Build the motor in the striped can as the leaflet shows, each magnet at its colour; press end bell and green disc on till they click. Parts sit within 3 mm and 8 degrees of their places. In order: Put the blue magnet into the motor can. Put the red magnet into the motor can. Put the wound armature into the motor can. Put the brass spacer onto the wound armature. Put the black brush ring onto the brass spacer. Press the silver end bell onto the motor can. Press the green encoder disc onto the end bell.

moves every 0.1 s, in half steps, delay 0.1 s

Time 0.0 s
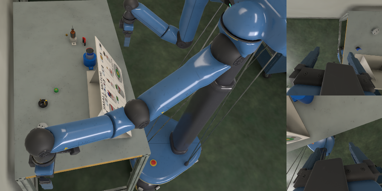C554 R520768535500600500491500600094e593734512 L461733329500600500491500600094e528692368

hold
R500494500 L500494500
R500480500e500482500 L500480500e500482500
R500466500e500464500 L500464500e500464500
R502460500e502456500 L502460500e500458500
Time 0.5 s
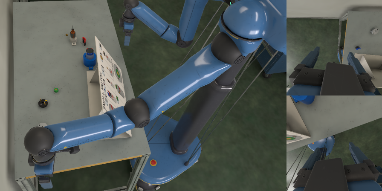C554 R520765535500600500491500600094e593733512 L461730329500600500491500600094e528690368

R502468500e502464500 L502468500e502466500
R502482500e502480500 L502482500e500482500
R500496500
hold
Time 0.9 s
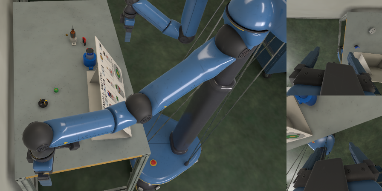C554 R520760535500600500491500600094e593725512 L461725329500600500491500600094e528683368

hold
hold
L505518520500510498460
L510538542500522494460
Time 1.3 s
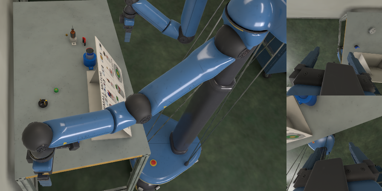C554 R520760535500600500491500600094e593725512 L461725329500600500492500600094e528683368

L512552558500528490460
L515560563500532490500
L515564565500534490460
L515564563498534490460
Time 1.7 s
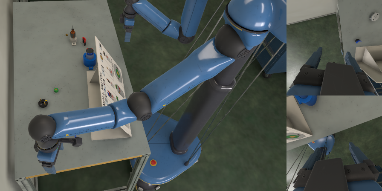C554 R520760535500600500491500600094e593725512 L464738342507600499514500599070e530691376

L515564563498534490471
L515564563498534490500
L515562563496534490500
L515562563496534490500
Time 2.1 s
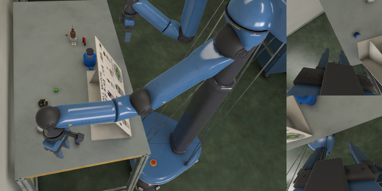C554 R520760535500600500491500600094e593725512 L467752356514599494540500592034e534698385

L513562564496534490500
L515562563494534490500
L513562562494534492500
L513564562494534492500
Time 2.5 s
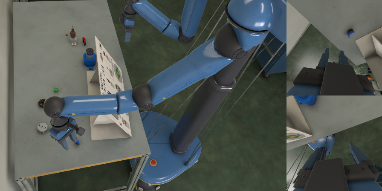C554 R520760535500600500491500600094e593725512 L470766371519597485563500578034e536703394

L513562562492534494500
L512558560492532494500
L510546546494524496500
L505530530498516498500
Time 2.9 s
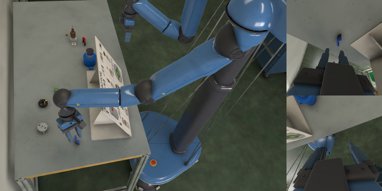C554 R520760535500600500491500600094e593725512 L472780384519595475580500560034e539706403

L501514514500508498500
L500504504
hold
hold
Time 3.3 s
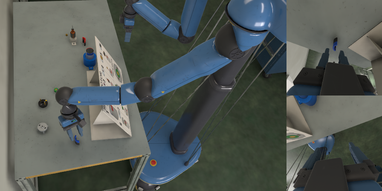C554 R520760535500600500491500600094e593725512 L473783387519594473583500556034e539706405

L500510502
L498522502500498502500
L498528500
L500528500
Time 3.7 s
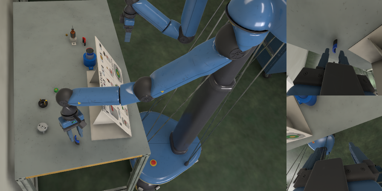C554 R520760535500600500491500600094e593725512 L472786387518595473583500556034e538706405

L502522500
L502516500
L502512500500500498500
hold
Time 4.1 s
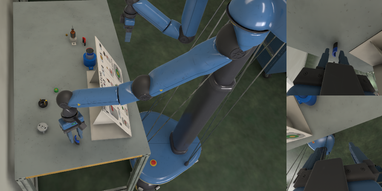C554 R520760535500600500491500600094e593725512 L472789387517595473582501557034e536704405

hold
L502506500500500498466
hold
hold
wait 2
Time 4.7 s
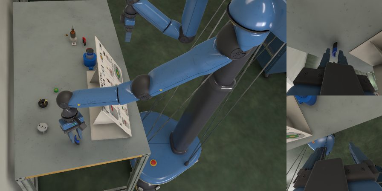C554 R521760535500600500491500600094e593725512 L472789387518595473582501557022e535703405

hold
hold
hold
L500476504500492500500
L500448512500480500500
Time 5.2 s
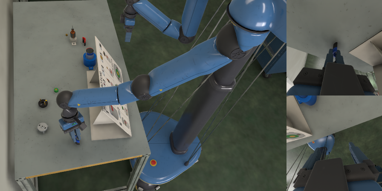C554 R521760535500600500491500600094e593725512 L472789387518595473582501557012e535703405

L501430532500466498500
L500422556500456498500
L501430576500454500500
L502442590500452500500
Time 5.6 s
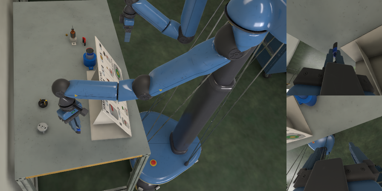C554 R520760535500600500491500600094e593725512 L472774396525595479564501577012e537705407

L500452598502452498500
L498460598502452498500
L496464598500452500500
L498464596500454500500
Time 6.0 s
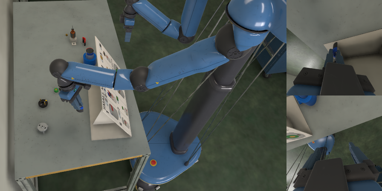C554 R520760535500600500491500600094e593725512 L472764417531595489532500595012e534702413

L499468574502464500500
L500476548502476500500
L501486522
hold
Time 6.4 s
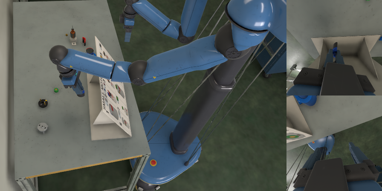C554 R520760535500600500491500600094e593725512 L472757432532595497509500600012e531699418

L500500500500500500500
hold
B501499499
L500500500 B505493495
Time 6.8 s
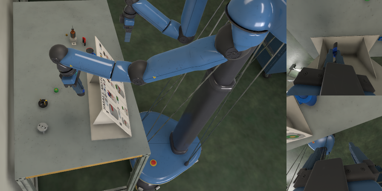C554 R520760535500600500491500600094e593725512 L472757432532595497508500600012e531699419

B512483489
B519474484
B520472483
B515479487
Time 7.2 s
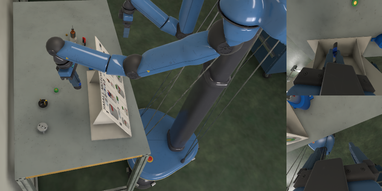C554 R517759545500600500494500600094e589725518 L465757443532595497512500599012e525699427

B507490494
B506498498
B511501497
B519499495
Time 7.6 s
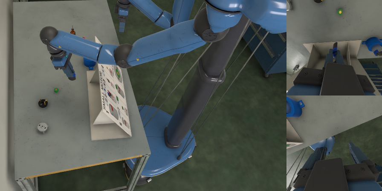C554 R513760553500600499496501600094e585725525 L458757453532595495514501599012e518698436

B525497493
B528495492
B527494492
B522495494
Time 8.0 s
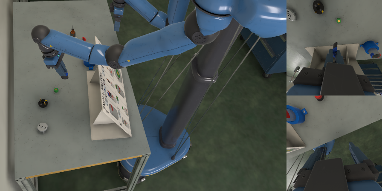C554 R504760554500600500499500600094e576725525 L447758455532595495516500599012e508699437

B513497496
hold
hold
hold
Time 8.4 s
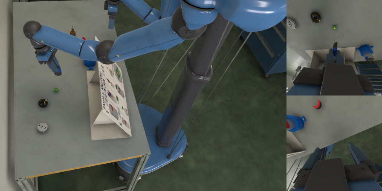C554 R499760556500600500500500600094e570725527 L442758458532595494517500599012e500698440

hold
L493504505
hold
hold
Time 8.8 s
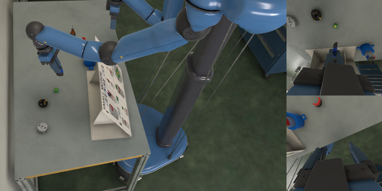C554 R500760556500600500500500600094e571725527 L443757458532595494517500599012e501699439

hold
hold
hold
R492506499500522502460 L512500527500494500500
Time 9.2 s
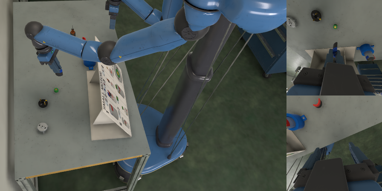C554 R500760556500600500500500600094e570725527 L443757458532595494517500599012e501699440

R478516501501544504460 L518502558500488500500
R470520502501558504460 L514502579500484500500
R468522500501566504460 L512502589500482500500
R467522498503570506460 L512504593500482500500
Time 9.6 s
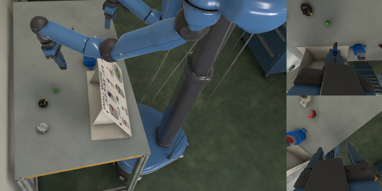C554 R495763556498600501534500594070e569725527 L446758471532595497508500600012e502699444

R469520498503570506471 L518506592502482500500
R471520498503570506500 L535506584502482500500
R472520500505568505500 L552508574500480500500
R478516499504552503500 L568510560500480500500
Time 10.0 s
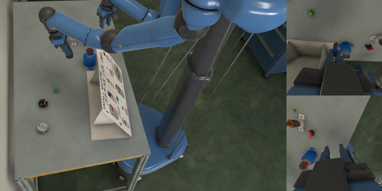C554 R488768556496600505578500563034e566726529 L452759491532595502494500600012e502695452

R486510500502536502500 L579510548502482500500
R494504499500518502500 L583510546502482500500
L576510545500484500500
R502500500500500500500 L555510537500486498500
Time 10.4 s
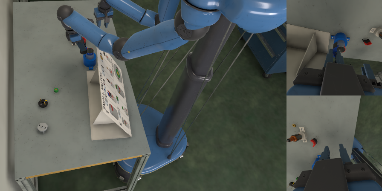C554 R485770556496600508590500544034e564726530 L468762502531595507479500598012e515705454

L532508530500490498500
L514504516
hold
L500500500502500500500
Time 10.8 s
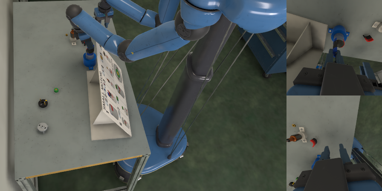C554 R486770556496600508590500544034e564726530 L475763507531595508474501596012e520708455

hold
L500500500
L496504502
L494510503498502502500
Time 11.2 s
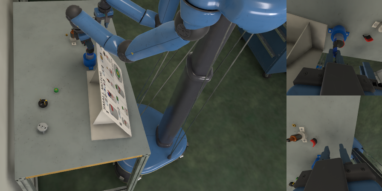C554 R486770556496600508590500544034e564726530 L475764507532594509474500596012e520708454

L496518501
L500524498
R500498500 L500526498
L502526498
